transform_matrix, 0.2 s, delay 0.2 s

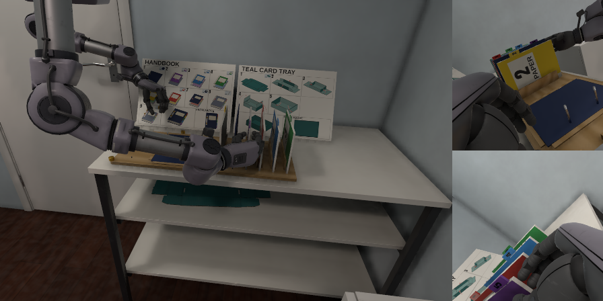R 454 -188 143, 41 91 0, 91 -41 0, 16, tips 15 31 124, 22 62 125, 5 62 126, -12 63 122, -32 64 110. L 181 164 105, 11 -42 -90, -81 49 -33, 30, tips 15 -24 124, 22 -69 126, 5 -69 125, -11 -40 66, -27 -38 60. Base. Camera 193 -885 491, 23 85 -48, 97 -24 5
right matrix: -0.001 0.911 0.412 0.454 0.001 -0.412 0.911 -0.188 1.000 0.001 -0.001 0.143; gripper: 0.016; thumb: 0.015 0.031 0.124; index: 0.022 0.062 0.125; middle: 0.005 0.062 0.126; ring: -0.012 0.063 0.122; little: -0.032 0.064 0.110
left matrix: -0.581 -0.807 0.107 0.181 -0.761 0.491 -0.424 0.164 0.289 -0.327 -0.899 0.105; gripper: 0.030; thumb: 0.015 -0.024 0.124; index: 0.022 -0.069 0.126; middle: 0.005 -0.069 0.125; ring: -0.011 -0.040 0.066; little: -0.027 -0.038 0.060
base: 0.000 0.000 0.000

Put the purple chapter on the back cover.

right matrix: 0.000 0.911 0.413 0.458 0.002 -0.413 0.911 -0.177 1.000 0.001 -0.002 0.143; thumb: 0.015 0.032 0.124; ring: -0.013 0.063 0.122; little: -0.031 0.064 0.110
left matrix: -0.581 -0.807 0.107 0.181 -0.761 0.491 -0.424 0.164 0.290 -0.327 -0.899 0.105
